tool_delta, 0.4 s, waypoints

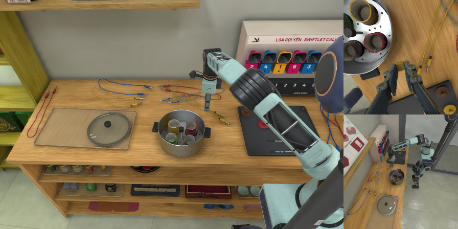R 146 850 844, 1 100 1, 20 -1 98, 17. Base. Camera 1006, -2 73 68, 100 3 0

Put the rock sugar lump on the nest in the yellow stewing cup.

R652432509500500497498
